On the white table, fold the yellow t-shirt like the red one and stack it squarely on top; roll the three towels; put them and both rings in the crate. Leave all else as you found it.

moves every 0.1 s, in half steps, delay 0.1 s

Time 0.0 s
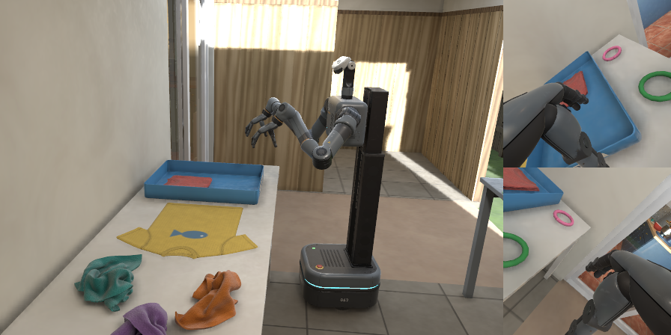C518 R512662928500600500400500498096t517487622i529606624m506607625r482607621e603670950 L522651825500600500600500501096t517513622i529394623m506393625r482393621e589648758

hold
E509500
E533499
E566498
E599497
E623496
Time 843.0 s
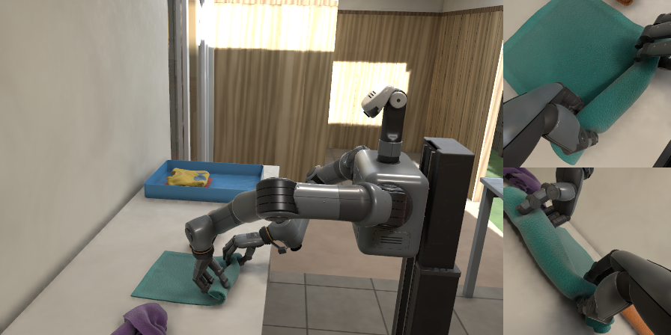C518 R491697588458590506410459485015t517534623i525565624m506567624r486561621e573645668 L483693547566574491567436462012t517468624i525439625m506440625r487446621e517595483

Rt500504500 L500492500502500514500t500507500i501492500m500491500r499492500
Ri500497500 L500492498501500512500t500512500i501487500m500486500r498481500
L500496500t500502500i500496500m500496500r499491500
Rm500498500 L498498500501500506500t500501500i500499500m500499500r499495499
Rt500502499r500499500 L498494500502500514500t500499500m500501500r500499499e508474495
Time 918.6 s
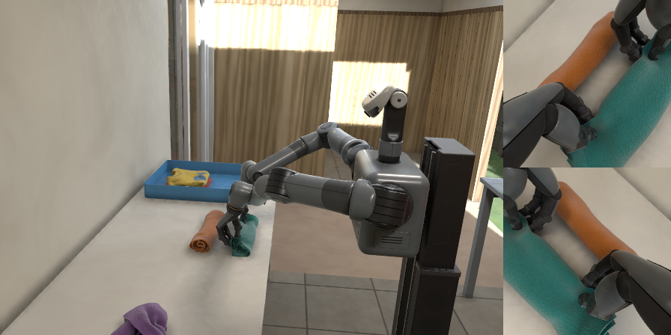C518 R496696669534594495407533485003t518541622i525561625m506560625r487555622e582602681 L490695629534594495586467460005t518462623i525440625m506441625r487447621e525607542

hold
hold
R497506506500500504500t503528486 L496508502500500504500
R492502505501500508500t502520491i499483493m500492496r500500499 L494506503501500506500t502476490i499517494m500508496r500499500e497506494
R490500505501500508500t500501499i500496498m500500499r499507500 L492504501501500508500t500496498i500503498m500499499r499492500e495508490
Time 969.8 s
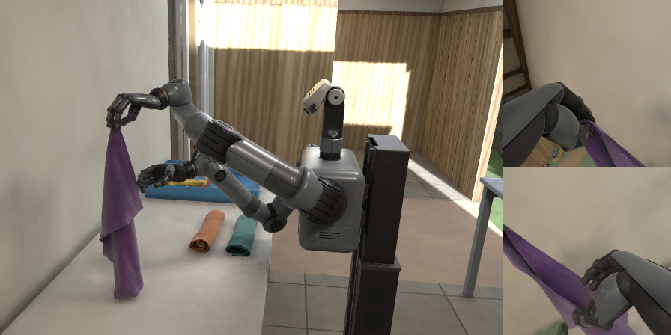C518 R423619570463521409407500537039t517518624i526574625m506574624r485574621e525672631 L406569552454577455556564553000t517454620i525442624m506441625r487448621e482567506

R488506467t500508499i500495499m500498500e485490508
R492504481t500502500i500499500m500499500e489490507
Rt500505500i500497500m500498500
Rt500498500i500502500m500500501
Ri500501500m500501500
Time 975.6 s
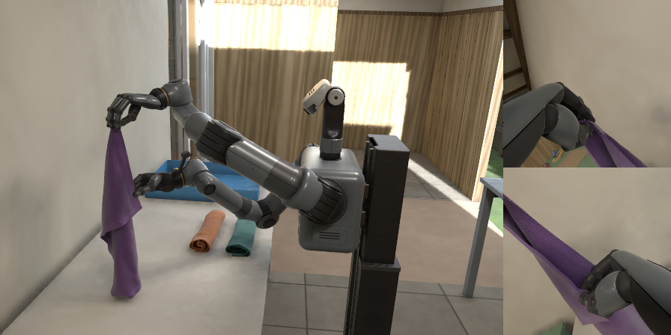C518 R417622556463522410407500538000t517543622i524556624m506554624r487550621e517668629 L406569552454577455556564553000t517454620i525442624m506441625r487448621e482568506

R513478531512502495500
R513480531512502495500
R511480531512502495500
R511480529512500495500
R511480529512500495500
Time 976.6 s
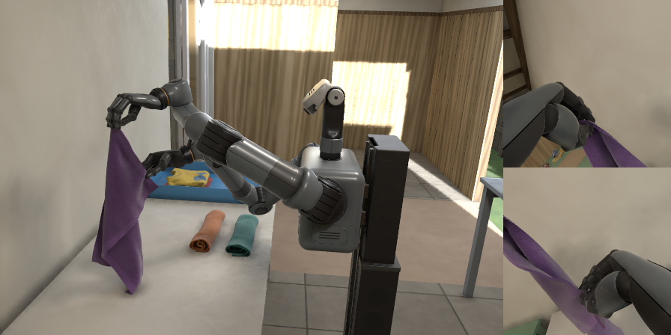C518 R422613572463542417409500541000t517543622i524556625m506554624r487550621e512659641 L406569552454577455556564553000t517454620i525442624m506441625r487448621e482568506

hold
hold
hold
hold
hold
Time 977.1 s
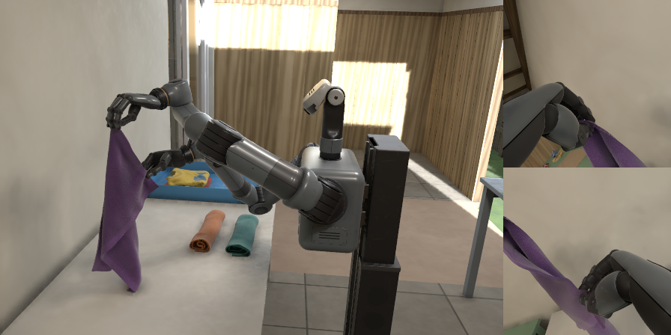C518 R422613572463543417409500541000t517543622i524556625m506554624r487549621e512659641 L406569552454577455556564553000t517454620i525442624m506441625r487448621e482568506

hold
hold
hold
hold
hold
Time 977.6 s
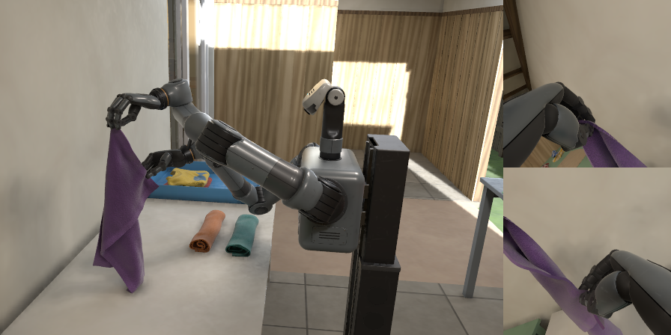C518 R422613572463543417409500541000t517543622i524556625m506554624r487549621e512659641 L406569552454577455556564553000t517454620i525442624m506441625r487448621e482568506

hold
hold
hold
hold
hold
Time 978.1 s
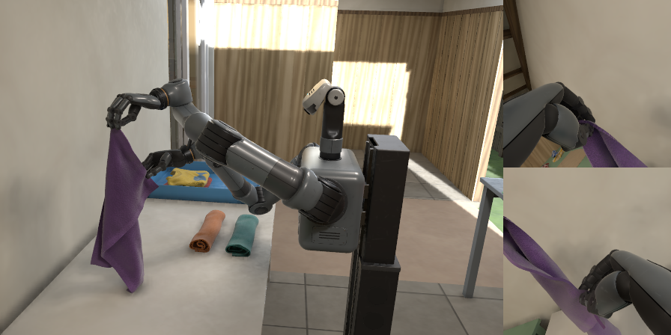C518 R422613572463542417409500541000t517543622i524556625m506554624r487549621e512659641 L406569552454577455556564553000t517454620i525442624m506441625r487448621e482568506

hold
hold
hold
hold
hold
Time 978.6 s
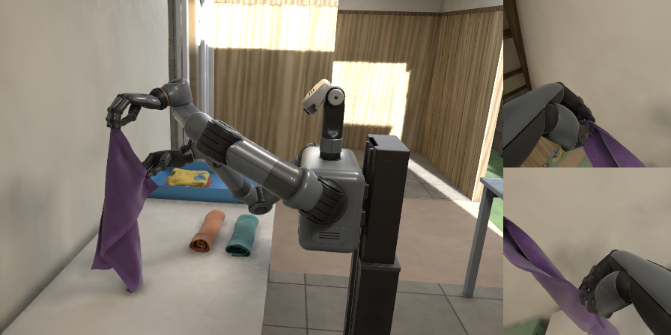C518 R422613572463542417409500541000t517543622i524556625m506554624r487549621e512659641 L406569552454577455556564553000t517454620i525442624m506441625r487448621e482568506

hold
hold
hold
hold
hold
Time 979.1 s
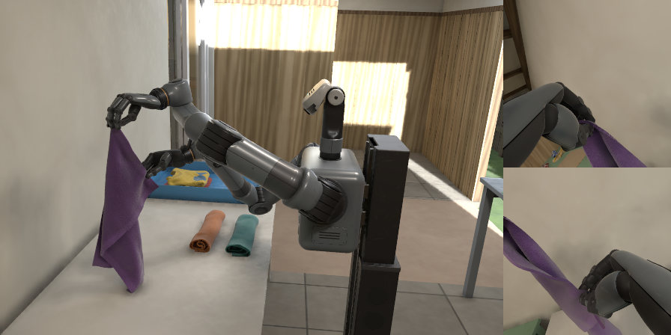C518 R422613572463542417409500541000t517543622i524556625m506554624r487549621e512659641 L406569552454577455556564553000t517454620i525442624m506441625r487448621e482568506

hold
hold
hold
hold
hold
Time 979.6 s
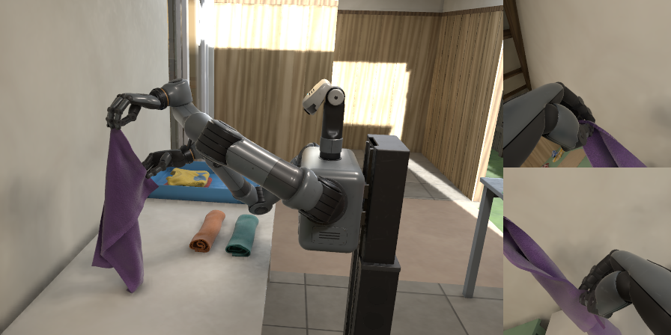C518 R422613572463542417409500541000t517543622i524556625m506554624r487549621e512659641 L406569552454577455556564553000t517454620i525442624m506441625r487448621e482568506

hold
hold
hold
hold
hold
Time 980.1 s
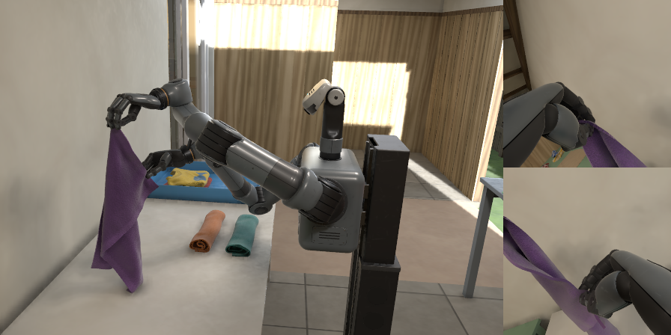C518 R422613572463542417409500541000t517543622i524556625m506554624r487549621e512659641 L406569552454577455556564553000t517454620i525442624m506441625r487448621e482568506

hold
hold
hold
R496490502508500503500 L501508490500512500500
R495482507517500504500e482472518 L502516480500526500500
R494478505521498506500 L503520472502532500500
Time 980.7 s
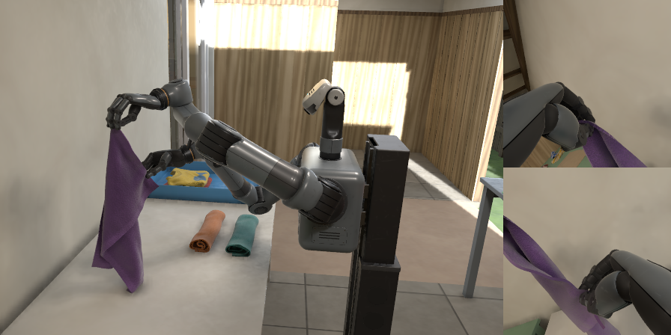C518 R422612573463544418409498541000t517543622i524556625m506554624r487549621e511658642 L406569552452577457557564551000t517454620i525442624m506441625r487448621e482568504

R496478504521498506500 L503520472502532500500
R497478506521500506500 L503522475500532500500
R495478509521500506500 L502522480500532500500e522512423
R495478509521500506500 L502520478500532500500e526512425
R495478507521500506500 L501520476500532500500e528516427
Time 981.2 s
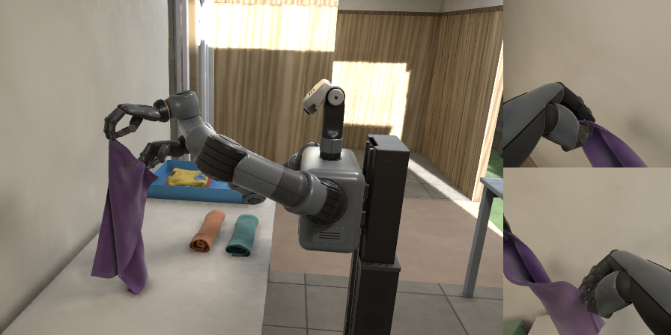C518 R420607575461557428409486538000t517543622i524556625m506554624r487549621e506650646 L406575546441576473570565532000t517454620i525442624m506442625r487448621e486571482

R494478505521500506500 L503520474502534500500
R495480507521500506500 L501520476502532498500
R495476507523498506500 L502522484500528498500
R495474507527496505500 L503524492500526498500
R493472509527496505500 L503526494500524498500
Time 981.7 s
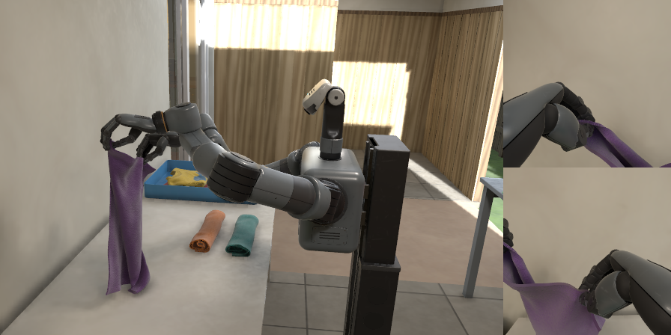C518 R419602577458568440410473534000t517543622i524556625m506554624r487549621e501641648 L407581540436577491576564510000t517454620i525442624m506442625r487448621e494576464

R493470509527496507500 L501524492500522498500
R493470507527496507500 L501524492502522498500
R492472505527498505500 L501524492502524498500
R492472505529498505500 L503526492500524498500
R495472507529496505500 L503524492500524498500
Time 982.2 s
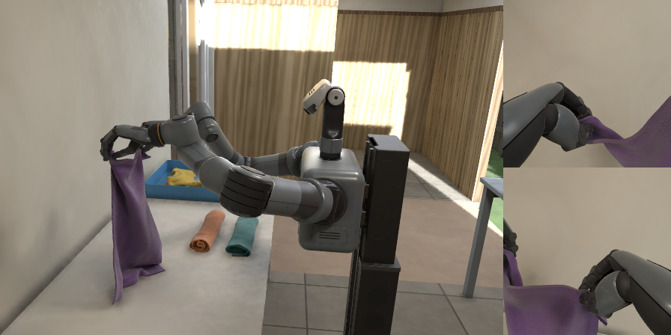C518 R416595579455579457411461522000t517543622i524556625m506554624r487549621e497630650 L407588539438578505578563493000t517454620i525442624m506442625r487448621e500580455

R495472507527496505500 L501524494502524498500
R493472507527498505500 L502524496502522498500
R492470505526502503500 L502524502500520498500
R494466505524508499500 L501524510498518496500
R494462505522512498500 L499524512499516494500
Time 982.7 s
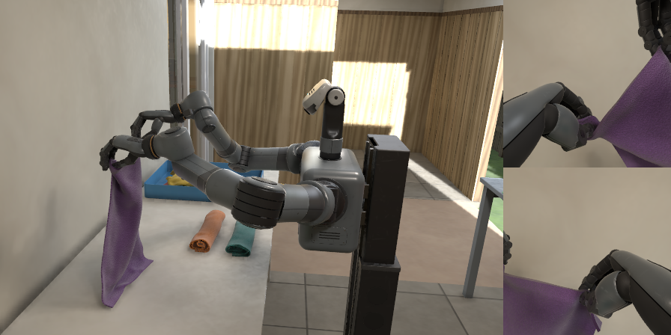C518 R414588582453585478412454510000t517543622i524556625m506554624r487549621e493619649 L408594538441579518575561477000t517454620i525442624m506442624r487448621e506583449

R494464505524512497500 L501522514499516494500e500496502
R494464505524512497500 L501522514498516496500
R494466505522512498500 L501520514498514496500
R498478502514508501500 L501514508
hold
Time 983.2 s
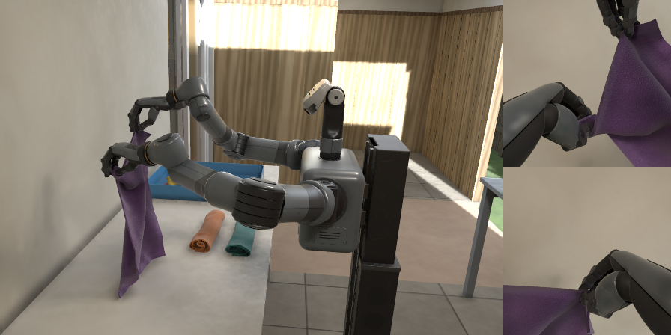C518 R412579583454589502412454509000t517543621i524556625m506554624r487549621e489605643 L408600543448582525574558465000t517454620i525442624m506442624r487448621e506584450

R500496504 L498502498500500500500
hold
L500502496
hold
hold
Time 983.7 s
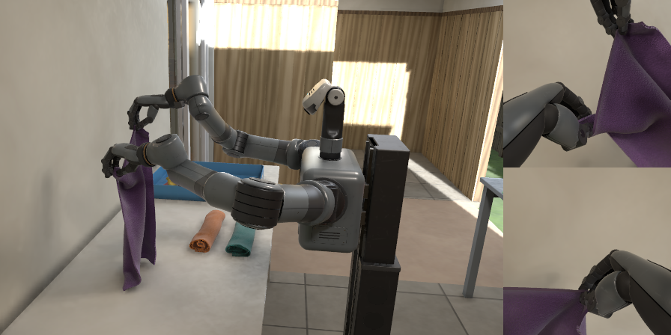C518 R412578584453588505412453509000t517543621i524556625m506554624r487549621e489604643 L408601543448582525573557464000t518454620i525442624m506442624r487448621e506584450

hold
Lt502485493i499513495m500507497r500497500
Lt500503500i500501499m500497499r499492500
Lt499519504i501491501m500490500r499487500
Lt499524504i501489501m500488500r499491499
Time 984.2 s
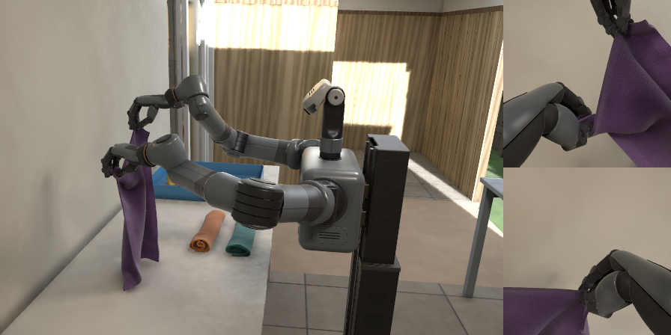C518 R412578584453588505412453509000t517543621i524556625m506554624r487549621e489604643 L408601543448582525573557464000t518454620i525441624m506441625r487444621e506584450

Lt498526504i501489501m500490501r499491500
Lt499514501i501495500m500496500r499493500
Lt500503500i500499500
Lt500498500
Lt500497500
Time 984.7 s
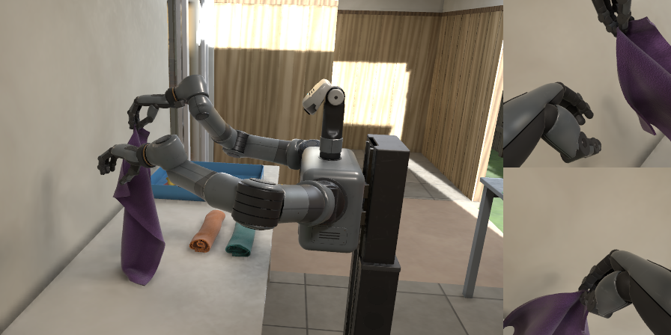C518 R412577584453588505412453509000t517543621i524556625m506554624r487549621e489604643 L408601543448582525574557464034t517480624i526429625m506429624r485430621e506584450

hold
hold
Lt500501500i500499500m500499500r500498500
R500496500500502500500 L509494489500504502500t500502500i500498500m500498500
R500494502500504498500 L517486474502510502500t500501500i500499500m500499500
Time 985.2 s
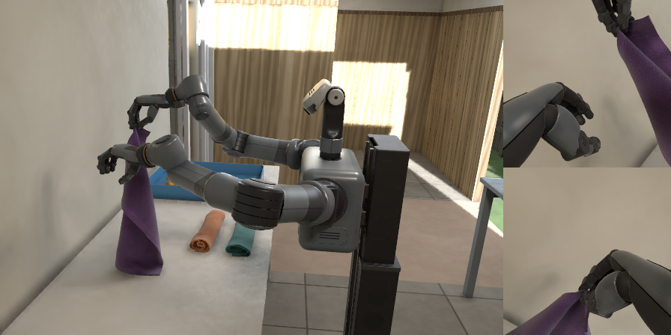C518 R412577584453588505412453509000t517543621i524556625m506554624r487549621e489604643 L408601543448582525574557464031t517477624i526429625m506429624r485429621e506584450

R502490502500506500500 L522482463502512502500t500504500i500496500m500496500r500497500
R504490502500506500500 L524482463502512504500t500501500i500499500m500499500r500499500
R502490502500506500500 L524482463502512504500t500505500i500495500m500495500r500495500
R500490502500506500500 L522482465502512502500t500501500i500499500m500499500r500499500
R500490502500506500500 L522482465502510502500t500506500i501494500m500494500r499494500
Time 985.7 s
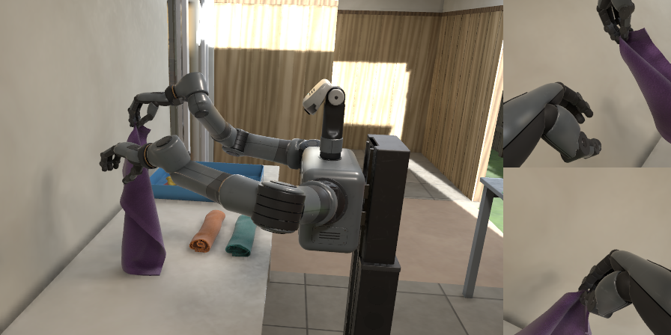C518 R412575584454588507413453513000t517543621i524556625m506554624r487549621e489602641 L414597534449580532568560458038t517480624i526426625m506426624r485425621e517583444

R500492504500506500500 L522484465502510502500t500501500i500500499m500499500r500499500
R502494502500504500500 L515494472510504497500t500505500i500496500m500496500r500496500
R502494500500504500500 L504506479519496488500t500501500i500499500m500499500r500499500
R500494502 L498516482524490483500t500503500i500496500m500497500r500497500
R498496502500502498500 L496518482526488481500t500501500i500499500m500499500r500499500
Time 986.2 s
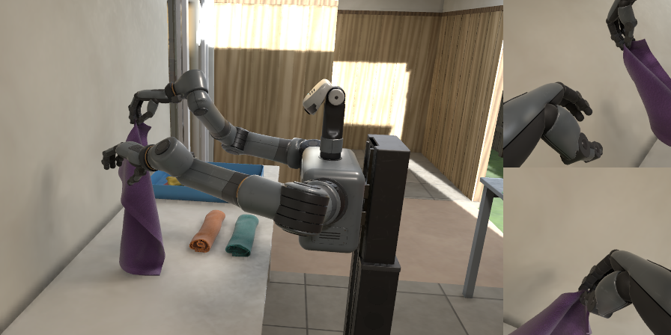C518 R413573585454588509413453518000t517543621i524556625m506554624r487549621e488600640 L418595527453578540567562460048t517485624i526421625m506421625r485421621e526582441

R500496502 L498518484528488481500t500502500i500498500m500498500r500498500
R502494500500502500500 L500516484526488483500
R502494502500502500500e502490504 L500516482526488483500t500502500
R500494502500502500500 L500516482526490483500i500499500m500499500r500499500
R500494502500502498500 L498516484526490483500i500499500m500499500r500499500
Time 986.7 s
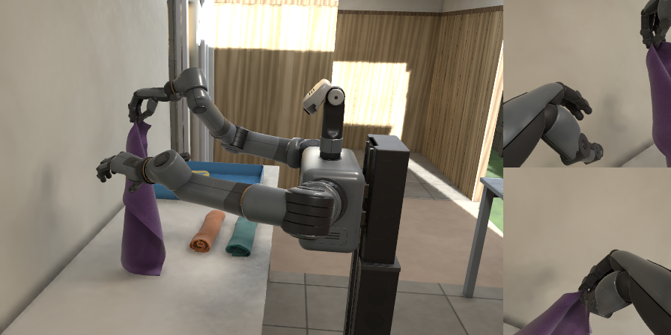C518 R413572585455589510413454519000t517543621i524556625m506554624r487549621e488598639 L418599522460574555581556483052t516487624i527419625m506419624r484419621e529584439

R500496500500502498500 L498518484526488483500t500501500i500499500m500499500r500499500
R500494500500502500500 L498518482526488483500i500499500m500499500r500499500
R500494500500502500500 L500518482528488483500t500502500i500499500m500499500r500499500
R502494500500502500500 L500516484528488483500i500499500m500499500r500499500
R502496502500504500500 L500516484526490481500i500499500m500499500r500499500
